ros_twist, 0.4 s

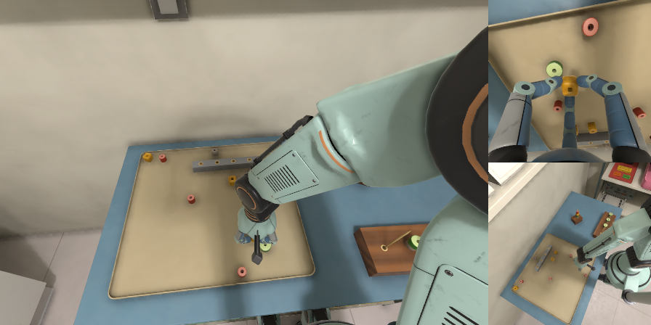R 261 147 873, 0 0 -100, 63 78 0, 26, tips 0 -21 146, 18 10 147, -18 10 146. Base. Camera 50 202 1469, 61 -7 -79, -11 -99 0

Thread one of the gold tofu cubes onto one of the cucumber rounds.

twist: {linear: {x: -0.026, y: -0.206, z: 0.093}, angular: {x: 0.01, y: 0.01, z: 0.03}}
gripper: {position: 0.011}
thumb: {thumb_x: 0.000, thumb_y: 0.000, thumb_z: 0.000}
index: {index_x: -0.002, index_y: 0.000, index_z: -0.001}
middle: {middle_x: 0.000, middle_y: 0.000, middle_z: 0.000}
cmd_vel: {linear: {x: 0.000, y: 0.000}, angular: {z: 0.000}}
